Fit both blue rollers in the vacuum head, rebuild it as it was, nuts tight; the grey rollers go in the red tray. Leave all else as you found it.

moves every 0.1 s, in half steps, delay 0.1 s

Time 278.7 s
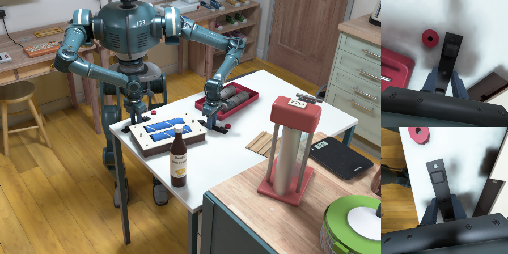C535 R439774645500600499575500434030e370689639 L527775642500600500446501416030e556704710

R500432497 L500448500
R503410492500494500500 L497430500
R508408471500476500500 L488416496500508500500
R513424448502456501500 L473416490502520501500
R518456422502438501500 L447438477502538501500
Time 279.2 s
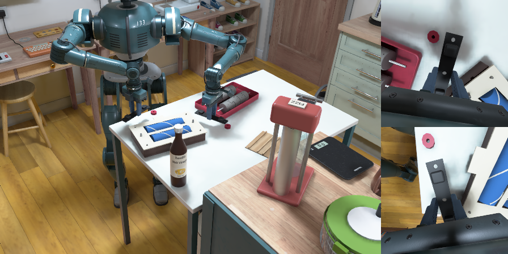C535 R439754641500600499582500443030e368680639 L525759642501600500443500418030e557700710

R524484407500424500500 L427466468500552500500
R526498401500416500500 L421490466500558500500
R525502402500416500500 L429504469500554500500
R524504404498418499500 L447512477500538500500
R522508413498424499500 L472516488500520500500
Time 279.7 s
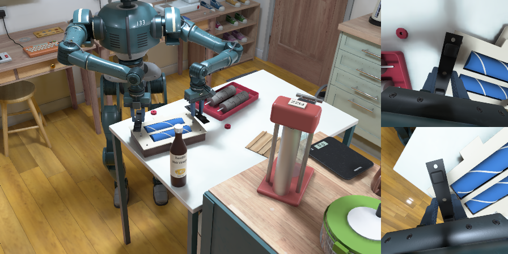C535 R446750617499600500600501509030e374681639 L507753634500600501413501451030e552704696

R516514436498444499500 L489512495500508500500
R511518461498464499500
R505514482497482500500
R502506494
hold
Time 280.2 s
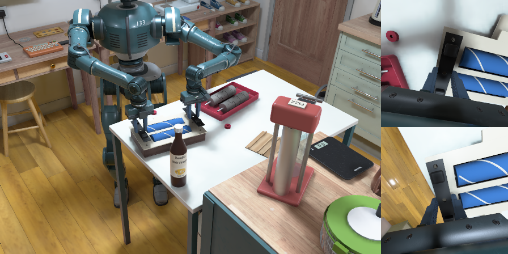C535 R449753604499600500589501545030e384686640 L505755633501600501410501456030e550705693

hold
R499506502501502498500 L498508499
R500514503 L498516499
R500520503501500498500 L498520499
R500520500 L500520500
R499524502 L500524500
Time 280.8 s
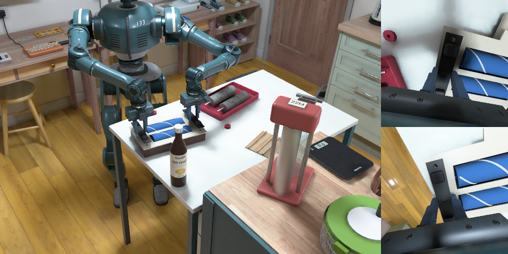C535 R449756605500600500590500544030e384688640 L505758633501600501410501456030e549706693

R499524502 L500524500
R500516500 L500516500
hold
R500502500
hold
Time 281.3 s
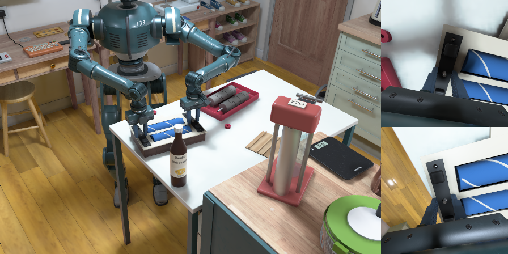C535 R449760605501600500590500544030e384690640 L504762633501600501410501456030e549708694

hold
hold
R500500500500500500513 L500500500500500500513
hold
hold
hold
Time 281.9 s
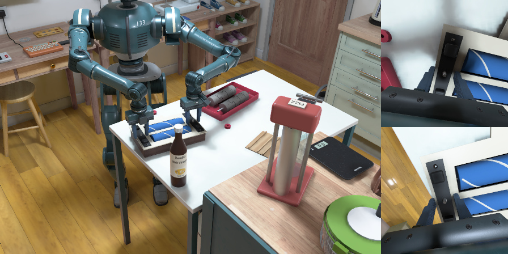C535 R449760605501600500590500544043e384690640 L504762633501600501410501456043e549708694

R500492500 L500494500
R500478500 L500482500
R501468508500502500500 L504472501500498500500
R503466524500506500500 L515468503500494500500
R506474553500514500500 L536472508500484500500
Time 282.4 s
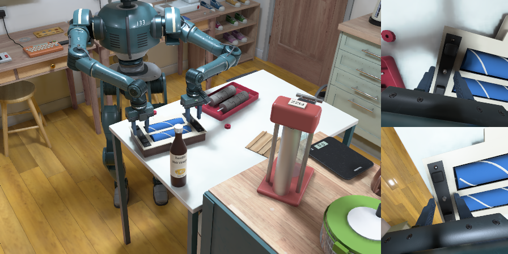C535 R449756606500600500590500543043e383688640 L505758633501600501411501455043e549707694

R512484587500522500500e478472497 L564482516500468500500e509490519
R516492612500526500500e484474498 L590492522500456500500e533466560
R515498624502530501500e493480500 L604498527497450500500e533460568
R516500626503530500500e504486501 L609498526497448500500e528466568
R517500625503530500500 L609504526500446500500e521472561
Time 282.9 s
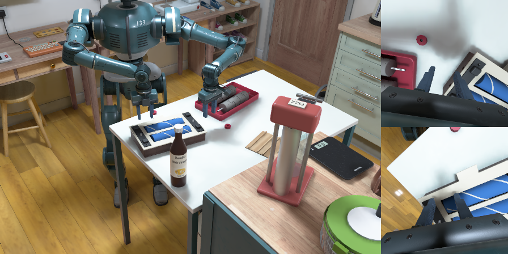C535 R452753632500600499597500523043e379682639 L526755638501600500431500428043e556700705

R517500622502530501500 L597518522500452500500
R516500626502532501500 L578538518500462500500
R515514614500528500500 L548548512500478500500
R513536595500524500500 L521544505501490498500
R507550566503518500500 L506530502
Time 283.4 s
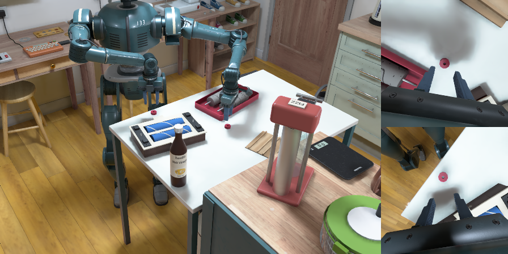C535 R456755663500600499600500497043e386679641 L546762643500600500459500409043e559696716

R503546534 L501514498498500499500
R500532510
R502516501500500500500 L500498500500500500500
hold
R500500500
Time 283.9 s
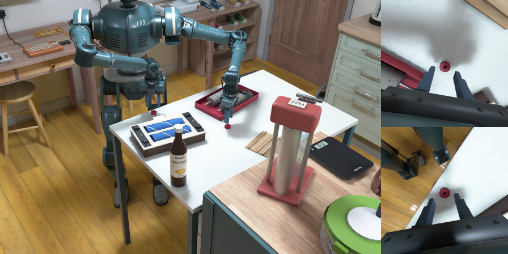C535 R457764670500600500600500491043e391685642 L546765642501600500459500409043e559697716

hold
R500504500 L498506499
R500514500 L498516499
R500526500 L497528500
R500538500 L497536498
R500540500499500502500 L497538498
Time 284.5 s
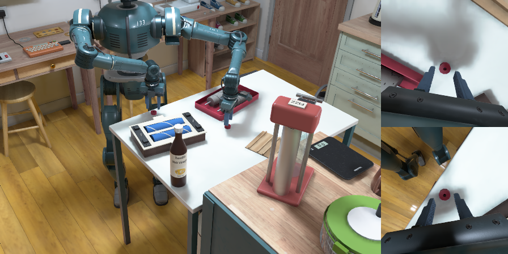C535 R457767670501600500600499491043e392687642 L546769642501600500459500409043e559698715

R500532500 L498532499
R500520500 L502520501
L500508500
hold
hold
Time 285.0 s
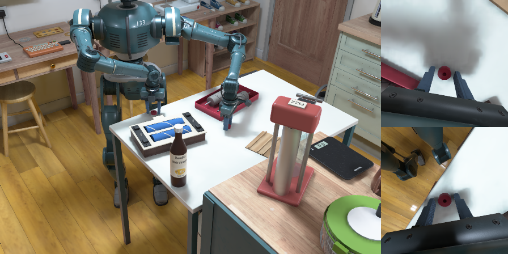C535 R457773670500600500600500491043e393691643 L545775642501600500459500409043e558700714

R500500500500500500460 L500500500500500500460
R500500500500500500460 L500502500500500500460
R500502500500500500460 L500502500500500500460
hold
hold
hold
